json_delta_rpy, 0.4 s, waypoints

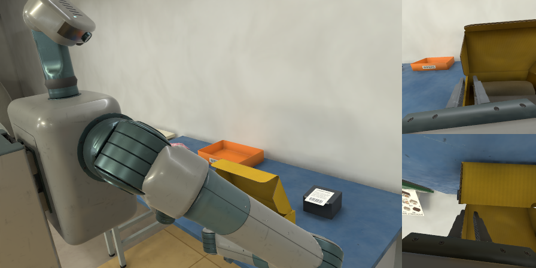R 591 -122 120, 98 -2 -19, 4 100 8, 26. L 585 137 122, 98 7 -20, 9 -99 8, 26. Base. Camera -156 -707 751, 61 73 -31, 74 -66 -11

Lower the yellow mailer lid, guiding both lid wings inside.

{"right": {"position": {"x": 1.6, "y": -6.7, "z": 0.3}, "rotation": {"roll": -3.8, "pitch": 1.3, "yaw": 3.5}, "grip": 0.28}, "left": {"position": {"x": -2.0, "y": 5.0, "z": -0.9}, "rotation": {"roll": 5.4, "pitch": 1.0, "yaw": -3.5}, "grip": 0.28}, "base": {"forward": 0.0, "left": -0.1, "turn_left": 0.0}}
